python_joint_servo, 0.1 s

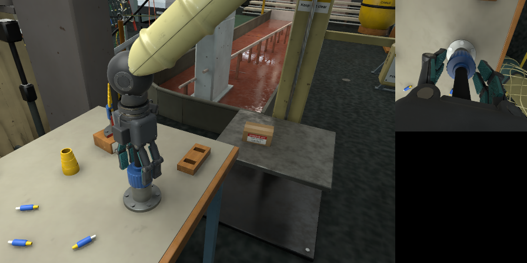R joints 122 27 28 97 -57 -47 -56, 783 -233 101, 0 0 -100, -99 -12 0, 70. Torso joints 675. Camera 346 19 513, 60 -60 -53, -69 -72 4
arm.servo_j([2.133, 0.476, 0.493, 1.691, -1.001, -0.819, -0.985])
arm.gripper.move(0.070)
torso.move(0.675)

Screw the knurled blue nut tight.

arm.servo_j([2.134, 0.476, 0.492, 1.693, -1.002, -0.817, -0.991])
